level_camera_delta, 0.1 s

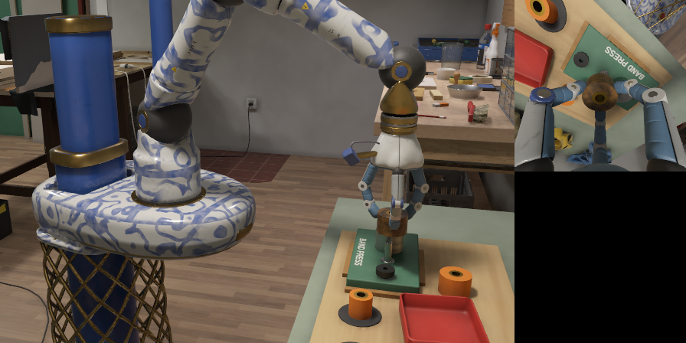R 235 375 919, 1 100 0, 15 0 99, 45, tips 0 -31 146, 26 15 146, -26 15 145. Base. Camera 502, 0 31 95, 100 0 0

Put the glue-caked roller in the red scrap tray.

R508498457500500500485t500522491i473484485m526485486 B500500500
